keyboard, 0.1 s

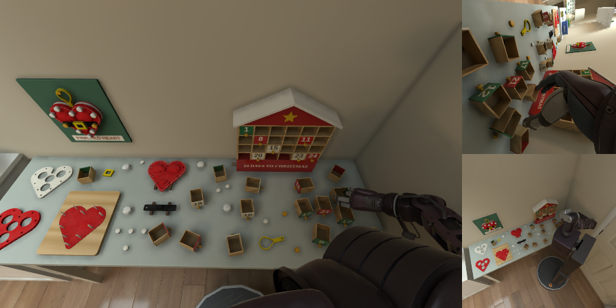R 387 629 304, 4 81 59, -100 0 7, 61, tips 13 3 105, 20 76 105, 5 76 105, -8 33 56, -18 32 50. Base. Head -26 52. Camera 1521, 0 78 62, 100 0 0

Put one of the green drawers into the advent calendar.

> d3 f7 s6
